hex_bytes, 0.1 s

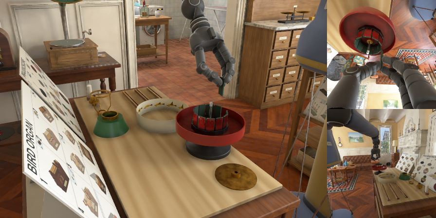R 174 268 796, 30 74 -61, 91 -2 42, 0, tips 0 -10 176, 15 10 178, -15 9 178. Camera 493, 0 42 91, 100 0 0

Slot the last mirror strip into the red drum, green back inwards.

83D8198B1800800800FFF800800800800800800800800800
